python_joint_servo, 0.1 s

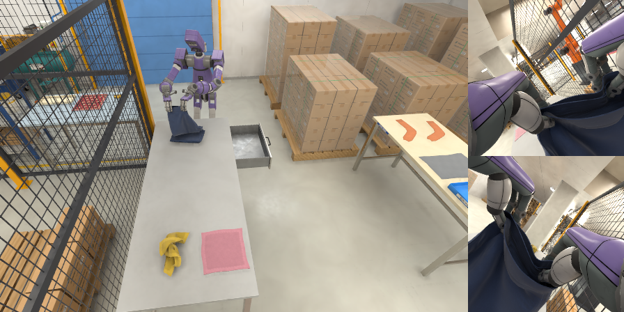R joints 71 18 -35 65 39 -40 3, 733 -101 1148, 53 20 -83, 77 29 56, 0, tips 15 39 125, 22 52 126, 4 51 125, -13 47 122. L joints 80 8 -50 60 12 -47 40, 739 10 1170, 55 -9 -83, -82 14 -56, 0, tips 15 -36 125, 22 -50 126, 4 -50 125, -13 -47 122. Torso joints 524. Base. Camera 2435 645 2262, -73 -9 -68, -12 99 1
right.servo_j([1.238, 0.315, -0.610, 1.130, 0.675, -0.692, 0.059])
right.gripper.move(0.000)
right.move_thumb(0.015, 0.039, 0.125)
right.move_index(0.022, 0.052, 0.126)
right.move_middle(0.004, 0.051, 0.125)
right.move_ring(-0.013, 0.047, 0.122)
left.servo_j([1.392, 0.139, -0.878, 1.055, 0.217, -0.812, 0.692])
left.gripper.move(0.000)
left.move_thumb(0.015, -0.036, 0.125)
left.move_index(0.022, -0.050, 0.126)
left.move_middle(0.004, -0.050, 0.125)
left.move_ring(-0.013, -0.047, 0.122)
torso.move(0.524)
base.move(0.000, 0.000, 0.000)

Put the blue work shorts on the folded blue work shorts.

right.servo_j([1.251, 0.299, -0.618, 1.079, 0.687, -0.666, 0.031])
right.move_thumb(0.019, 0.074, 0.107)
right.move_index(0.019, 0.030, 0.116)
right.move_middle(0.005, 0.042, 0.120)
left.servo_j([1.405, 0.118, -0.878, 0.990, 0.221, -0.772, 0.680])
left.move_thumb(0.020, -0.070, 0.108)
left.move_index(0.018, -0.029, 0.115)
left.move_middle(0.005, -0.041, 0.121)
